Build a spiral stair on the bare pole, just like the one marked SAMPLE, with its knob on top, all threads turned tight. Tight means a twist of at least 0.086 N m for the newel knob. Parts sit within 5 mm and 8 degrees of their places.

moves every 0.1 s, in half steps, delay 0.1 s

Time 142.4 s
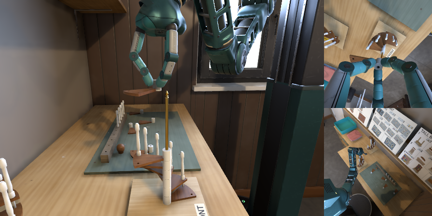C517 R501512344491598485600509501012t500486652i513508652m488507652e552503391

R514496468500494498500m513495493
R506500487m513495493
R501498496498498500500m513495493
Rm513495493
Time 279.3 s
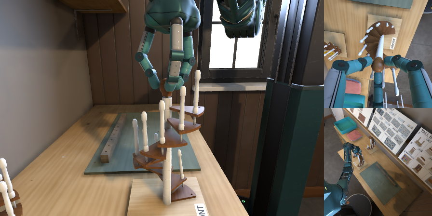C517 R505513337493599488596503473028t500478652i519511651m480512651e558479389

R498500500498396500500i502501501m499501501
R496500501498406500500i502501501
R496500501498422500500t500503500i499499501m501499501
R498500500498446500500t500505500i497498501m504498500
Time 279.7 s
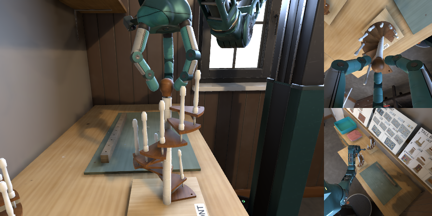C517 R504513337503599487590503544032t500475653i521512652m479512652e556486398

R500500500500468500500i496498500
R502500500500494500500t500504499i494497498m506497498
R502500500500516500500t500510496i487493494m513492494
R502500502500536500500m512493494
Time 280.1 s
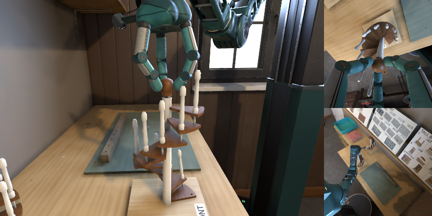C517 R504513337505599487581504558023t500480652i517510652m482510652e554486400

R502500502500554500500t500508496i491495495m509494495
R502500502500570500500t500506497i493496496m508495496
R502500502500580500500i493496497m507496497
R502500500500588500500t500507497i492495496m509495496
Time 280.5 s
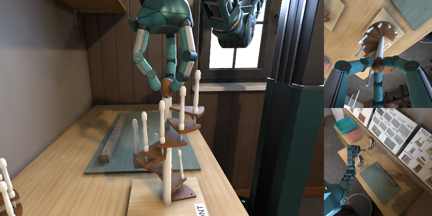C517 R504514337499599486598504519021t500481652i517510652m483510652e557486397

R502498500500592500500t500510496i489493495m512493494
R502498500500590500500i488493494
R502500500502584500500
R502498500502572500500t500509496i489494495
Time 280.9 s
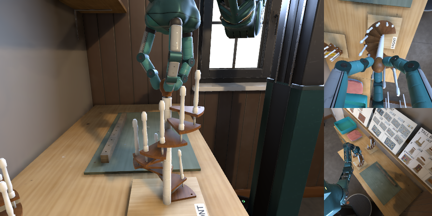C517 R504514337491599489589503455021t500482652i516509652m483510652e559480389

R502498500500560500500
R500498500500542500500t500508497i491494496m510494495
R500498500500526500500t500507497
Ri491495496
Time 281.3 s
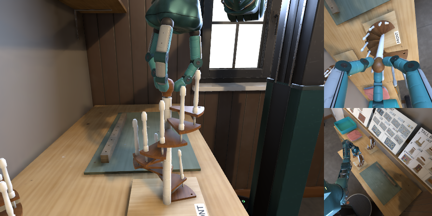C517 R504513337487599494565504424021t500481652i517510652m483510652e557470383

Ri492495496m509495496
R500498502500500500500t500506497i493496496m508495496
hold
Rt500504499i495497498m505497498
Rt500501500i498499500m502499500
R500500502500496500500t500499500i501500500m499500500
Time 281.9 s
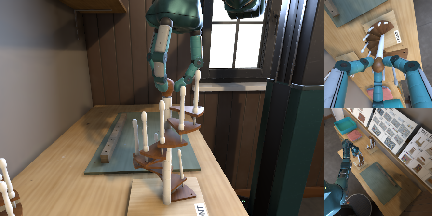C517 R505513337487599495562504422022t500481652i517510652m483510652e556468382

R500500502500486500500m499501500
R500500502500474500500t500498499i502501499m499501499
R500500500500452500500t500498500i502501500m498501500
R498500500500430500500t500497500i503502500m497501499
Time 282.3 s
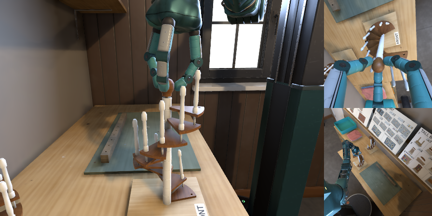C517 R505513337488599493573504432026t500479652i518511652m481511652e557471384

R498500502500410500500t500497500m498501500
R498500502500400500500
R498500502500396500500t500498500
R498500502498396500500i501500501
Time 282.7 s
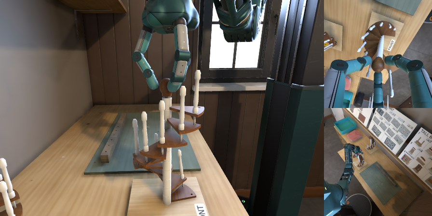C517 R505513337496599487600503493032t500476652i521512652m479512652e558482392

R496500501498408500500
R496500501500422500500t500503500i498499500m502499500
R498500500500444500500t500504500i496497500m504498500
R500500500498468500500t500504500
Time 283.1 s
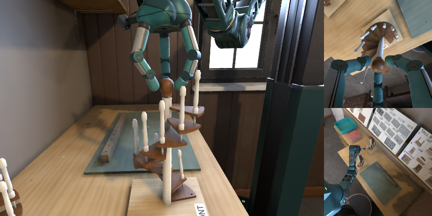C517 R504513337504599487584504554030t500476652i521512652m480512652e555486399

R500502500498494498500i496498499m503498499
R502502502500516500500t500511495i485491492m515492492
R502500502500538500500t500519490i475486484m525486484
R502500500500554500500i478487486m523487486
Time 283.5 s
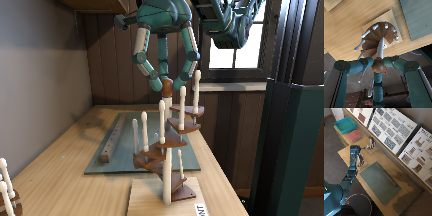C517 R504514337504599487584504554021t500481651i516509651m483510651e554487400

R502498500500570500500i478487485m523487485
R502498500500580500500t500516492i479488487m522487487
R502498500500588500500t500519490i476486483m525486483
R502498500500592500500i475486483
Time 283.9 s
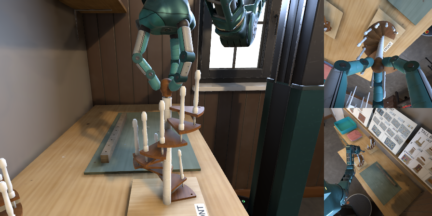C517 R504514337498599486599504511020t500481651i516509651m484509651e558485396

R502498500502590500500
R502498500502584500500m525485483
R502498500500572500500
R500498500500560500500t500513493i482490489m518489489
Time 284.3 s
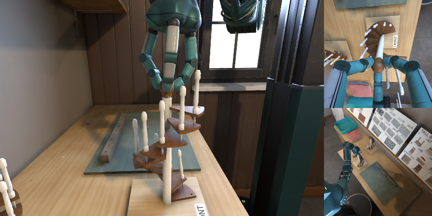C517 R505514337489599491582504442020t500482651i516509651m484509651e558477387

R500498500500542500500t500504498i495497497m506497497
R500498502500522500500t500499500i501500500m499500500
R500498502500498500500t500499500
R500498502500476500500t500498500i501501500m499501500
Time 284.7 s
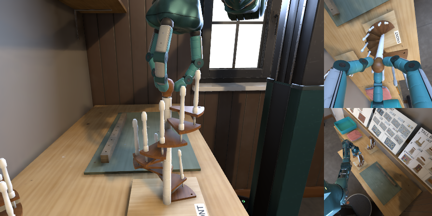C517 R505514337487599494564504424024t500480651i517510651m482510651e557469383

R498500502500450500500
R498500502500430500500
R498500502500412500500
R498500500500400500500
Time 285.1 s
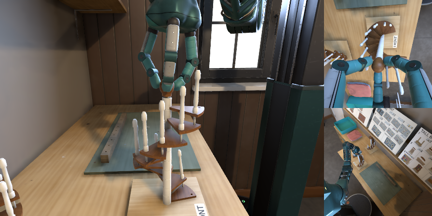C517 R505513337491599490590504456026t500478651i518511651m481511652e558477387

R498500502500394500500i501501500
R498500502498396500500t500499500i502501500m499501500
R496500501498408500500
R498500500500422500500t500500501i499499501m501499501
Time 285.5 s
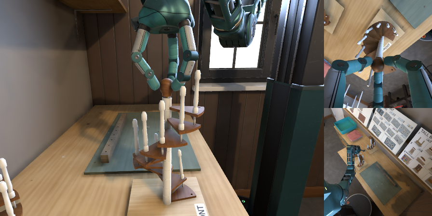C517 R504514337500599486595504530028t500478651i519511651m481511651e557486396

R498500500500444500500t500502501m502499501
R500500500498468500500i497499501m503498501
R500500500498494500500t500503499i496498498m505497498
R500500502500516500500t500511495i485491492m515491492
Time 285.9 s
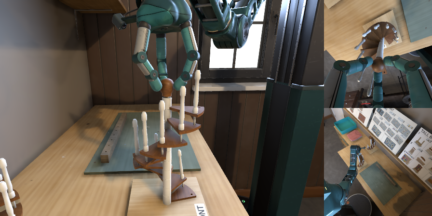C517 R504513337505599487579504561025t500479652i518511652m482510653e554486400

R502500502500538498500m515491491
R502500500500554500500t500510495m515491491
R502500500500570500500t500511495i485491492m516491491
R502498502500580500500t500513494i482490490m519489489
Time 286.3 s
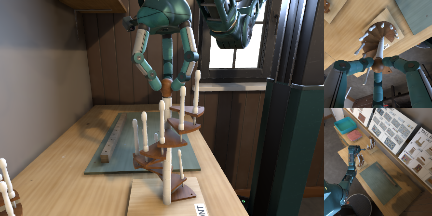C517 R504514337501599486594504534021t500481651i516509651m483510651e556487398

R502498500500588500500t500516492i479488487m522487486
R502500500502592500500t500518491i477487485m524486484
R502498500500590500500t500517491
R502498500500584500500i478487486m523486485
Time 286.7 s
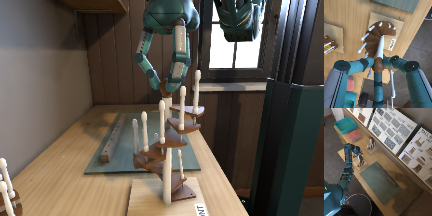C517 R504514337493599488597504477020t500482651i516509651m484509651e559482392

R502498500500572500500
R500498500500560500500t500512494i484491491m517490490
R500498500500542500500t500503499i495497498m505497498
R500498502500522500500t500499500i501500500m499500500
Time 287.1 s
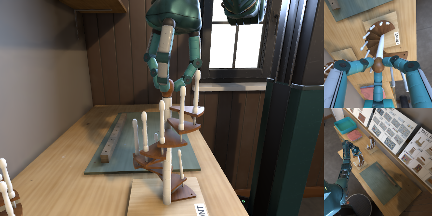C517 R505514337487599493568504427021t500481651i516509651m483510651e557472384

R500498502500498500500t500499500
R500500502500476500500t500498500i501501500m499501500
R498500502500450500500i501501500
R498500502500430500500m499501499
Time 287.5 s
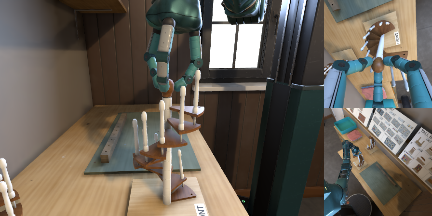C517 R505514337488599492573504432025t500479651i518510652m481511652e557471384

R498500502500412500500
R498500500500400500500
R498500500500394500500i501501500
R498500502500396500500t500498500i502501500m498501501
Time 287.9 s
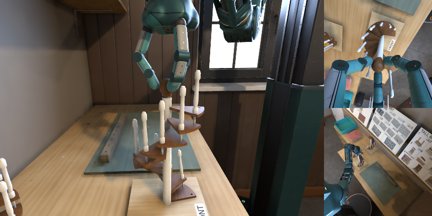C517 R504514337494599488598504483027t500478651i519511652m481511651e559482392

R496500502500408500500
R498500500498422500500t500501501i499499501m501500501
R498500500498444500500i497499501m503498501
R500500500500468500500t500503501
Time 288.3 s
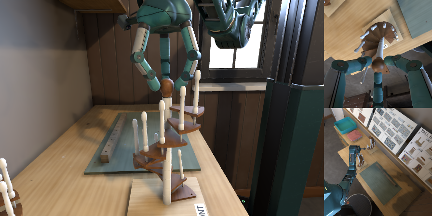C517 R504513337504599487584504554029t500478652i520511652m480512652e555486399

R500500500500494500500t500504499i495497498m505497498
R500500500500516500500t500511495i486492492m514492492
R502500502500538498500t500511494i485491491m516491491
R502500502500554500500t500509496i487493494m513492493
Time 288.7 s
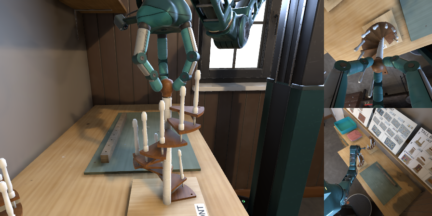C517 R504514337504599487584504554022t500481651i516509651m483510652e554486400

R502498502500570500500t500510496i486492493m514492493
R502498502500582500500t500514494i482490490m519489489
R502498500500588500500t500516492i480488488m521488487
R502498500500590500500t500517491i479488487m522487486
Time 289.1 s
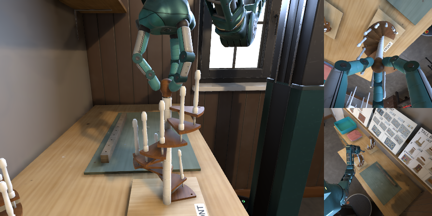C517 R504514337497599486600503502021t500481651i516509651m483510652e558485396

R502498500500588502500t500515492i480489488m521488487
R502498500500584502500i481489489m520488488
R502498500500574500500
R502498500500560500500
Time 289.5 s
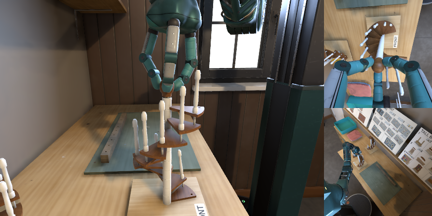C517 R505514337489599491582504443020t500482651i516509651m483510651e558477388

R500498500500542500500
R500498500500526500500
R500498502500512500500
hold
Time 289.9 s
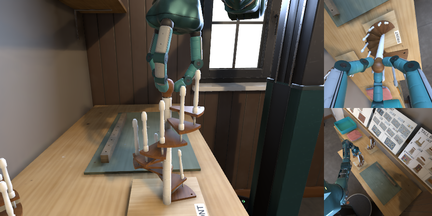C517 R505514337487599495563504422020t500482651i516509651m483510651e557469383

hold
Rt500510496i486492493m514492493
R500498500500496500500t500503499i496498498m504497498
R500498502500488500500t500499500i501500500m499500500
R500498502500476500500t500499500m499501500
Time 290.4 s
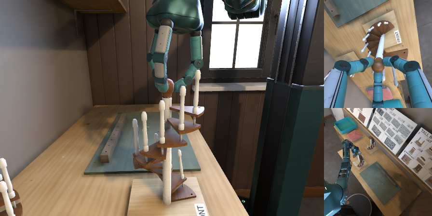C517 R505514337487599495563504423022t500481652i516509651m483510652e556468382

R498500502500454500500t500499500i501501500m499501500
R498500500500432500500t500498500i502501500m499501500
R498500502500412500500t500498499
R498500502500400500500
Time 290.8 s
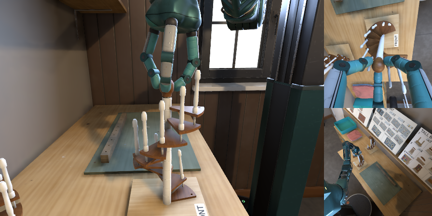C517 R504514337490599491585504447026t500479652i519511652m481511652e558476387

R498502502500396500500
R498500502500396500500t500498501i502501500m499501500
R498500500498406500500m498501500
R498500500498420500500t500499501i499499500m502499500
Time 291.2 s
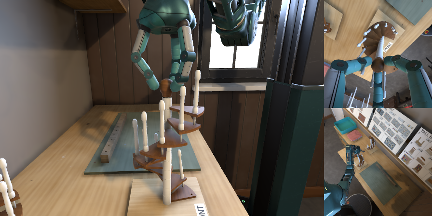C517 R504514337499599487598504519029t500477651i520511652m480512652e557485396

R498500500500442500500t500503501i497498501m504498500
R498500500500464500500
R500500500500492498500t500501500i499500500m501499500
R500500502500514498500t500505497i492496496m509495496
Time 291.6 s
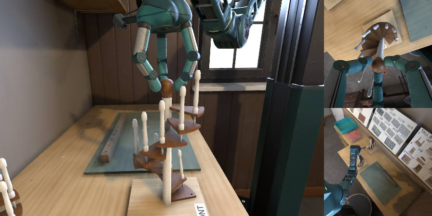C517 R504513337504599488580504560026t500478653i518511653m481511653e554486400

R502500502500536500500t500509495i487493493m513492493
R502500500500552500500t500509496m514492493
R502500500500568500500t500512494i484491490m518490489
R502500500500580500500t500516491i479488486m523487485
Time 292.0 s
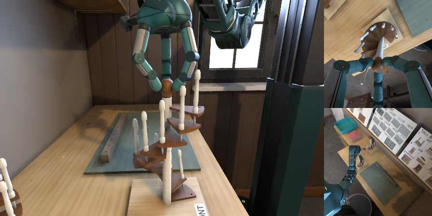C517 R504514337502599487591503541022t500480651i516509651m483510652e556486398

R502498500500588502500t500519490i476486484m526485482
R502498500500592502500t500522488i473484481m529483479
R502498500500590500500t500524486i471483478m532482476
R502498500500584500500
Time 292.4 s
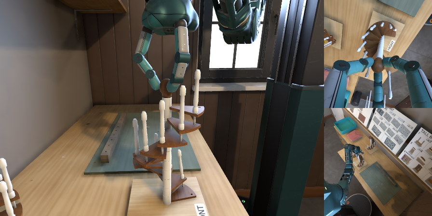C517 R504514337493599488598504479020t500481651i516509650m484510651e559482392

R500498500500574500500t500523487i471483479
R500496500500562500500t500518491i477487486m525486484
R500496500500544500500t500506497i492495496m509495496
R500498500500524500500t500499500i501500500m499500500
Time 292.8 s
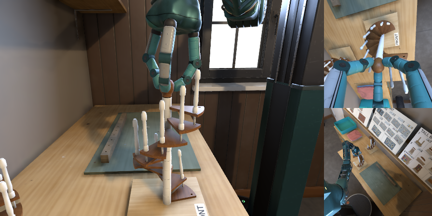C517 R505514337488599493572504430020t500481650i516509650m484509651e557472384

R500498502500500500500t500499500
R498498502500478500500t500499500i501501500m499501500
R498500502500452500500
R498500500500432500500m500500499
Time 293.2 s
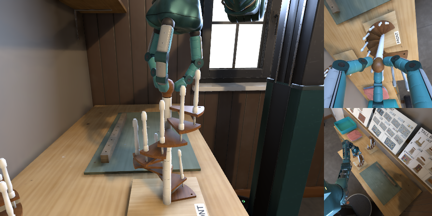C517 R505514337487599494567504426025t500479651i517510651m481511652e557471384

R500502502500412500500i499500499
R498500502500400500500
R498500502500396500500t500501499
R496500501500398500500
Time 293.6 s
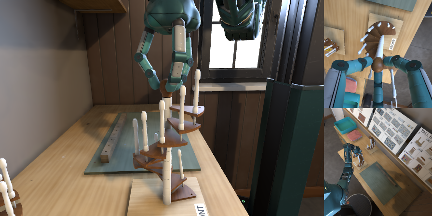C517 R505514337494599488598504481025t500479651i518510651m481511651e559482392

R496500501500406500500
R498500500498420500500t500496502i504502502m500500501
R500500500498442500500m502499501
R500500500500464500500i502501501m499501500
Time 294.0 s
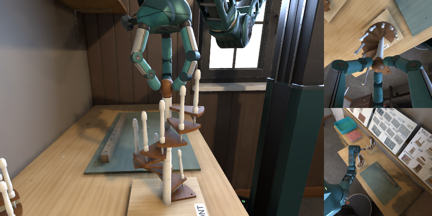C517 R504514337503599487588504548027t500478651i519511651m481511651e555486399

R500500502500492500500t500511496i486492494m513493494
R500500502500514500500t500522490i473484484m525485484
R500500502500536500500t500527485i468481476m532481476
R500500500500552500500t500519490i476486484m526485483
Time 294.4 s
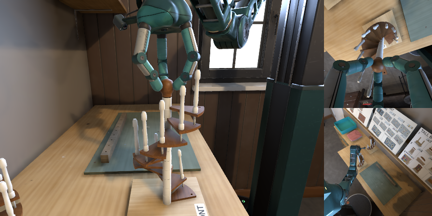C517 R504514337504599487582504557021t500481651i516509650m483510651e555487400

R502500500500568500500t500515492i479488487m522487486
R502500500500580500500t500516491i478487486m524486484
R502500500500588500500t500519489i475486483m527484481
R502500500500592500500t500522488i472484480m530483478
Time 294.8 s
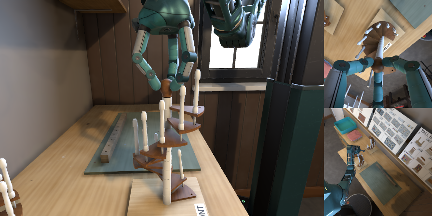C517 R504514337498599486599504513021t500481650i516509650m483510651e558485396

R502500500500590500500t500523487i471483478m531482476
R500498500500584500500
R500498500500574500500
R500498500500562502500t500518491i477487485m525486484
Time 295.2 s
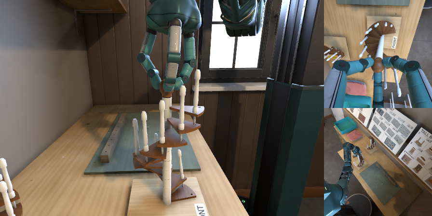C517 R505514337490599490586503449020t500481650i515509650m483510651e558477388

R500498500500544500500t500506497i492495496m509495496
R500498502500526500500t500499500i500500501m499500500
R498498502500500500500t500499500i501500500
R498500502500478500500t500499500m500500499
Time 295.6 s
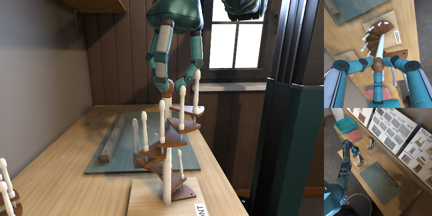C517 R505514337487599494564504423023t500480651i516509651m482510651e557469383

R498502502500452500500i500500499
R498500500500430500500
R498500500500412500500
R498500502500400500500
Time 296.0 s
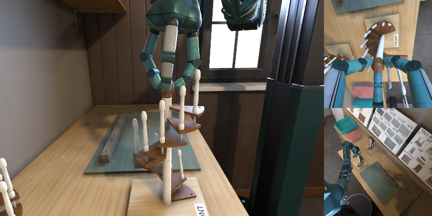C517 R504514337490599491585504447025t500479651i518510651m481511651e558476387

R498500502500396500500i498499499
R498500502500398500500
R496500501500406500500
R496500501498418500500i498499500m503499500
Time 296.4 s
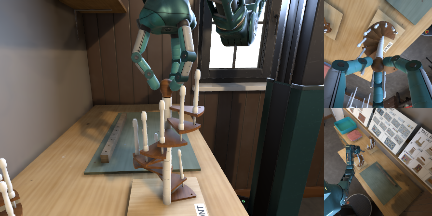C517 R504514337499599487598504519025t500479651i517510650m482511651e558486396

R498500500498442500500t500512495i485491493m516491492
R500500500500466500500t500522489i473485483m528484482
R500500500500492498500t500523487i470483478m531482477
R500500500500512498500
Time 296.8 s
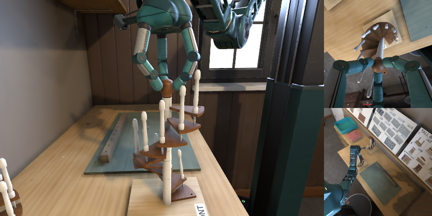C517 R504514337504599488580504560020t500481650i515509650m483510650e554487400

R500500500500534500500
R502500500500554500500
R502500502498570500500
R502500500500580500500
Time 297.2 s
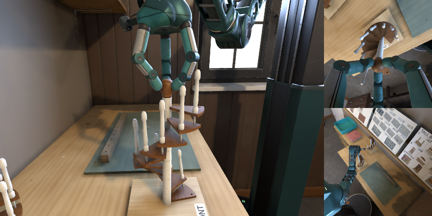C517 R504514337502599487591504541019t500482650i515509650m484509650e556486398

R502500500500588500500
R502500500500592500500
R502500500500588500500
R502500500500584500500
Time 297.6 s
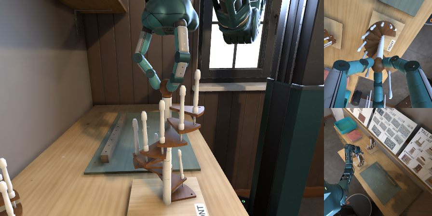C517 R504514337494599487598504479019t500482650i515509650m484509650e559482392

R502500500500574500500
R500498500500562500500
R500498500500544500500
R500498500500528500500
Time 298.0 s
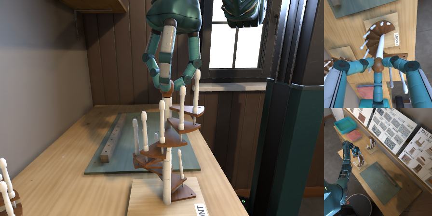C517 R505514337488599493572504431019t500482650i515509650m484509650e557472384

R500498502500512500500
hold
R500498502500500500500
hold
hold
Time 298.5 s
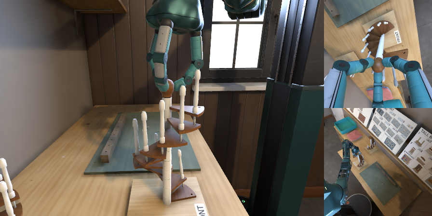C517 R505514337487599495562504422019t500482650i515509650m484509650e556468382

Rt500517491i478487485m524487484
R500500502500496500500t500506497i492495496m509495496
R500500502500488500500t500499500i500500501m499500500
R498500502500476500500t500499500i501500500
R498500502500454500500
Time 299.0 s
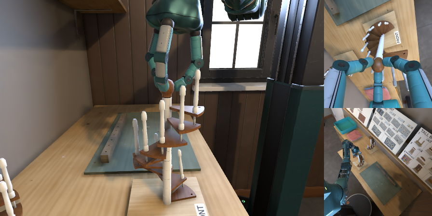C517 R505514337487599494565504424022t500481650i516509650m483510651e557469383

R498500500500432500500
R498502500500412500500
R498500502498400500500
R498500502498396500500i498499499
